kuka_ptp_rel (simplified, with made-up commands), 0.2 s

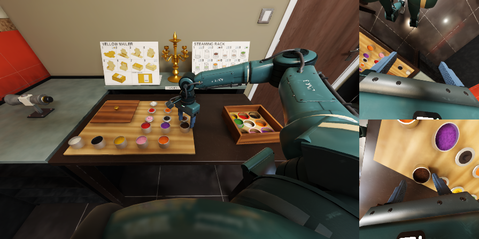R joints 105 54 -118 100 -84 73 -61, 467 -290 77, 0 0 -100, 97 24 0, 66. L joints 4 136 40 113 150 -100 45, 263 235 419, 0 0 -100, 0 100 0, 110. Torso joints 331. Base. Head -30 42. Camera 102 -42 485, 64 -37 -67, -50 -87 0

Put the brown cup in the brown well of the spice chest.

R: PTP_REL {A1 -0.74, A2 -0.59, A3 0.00, A4 -1.03, A5 -0.10, A6 -0.54, A7 -0.39}
R: GRIP(68.2)
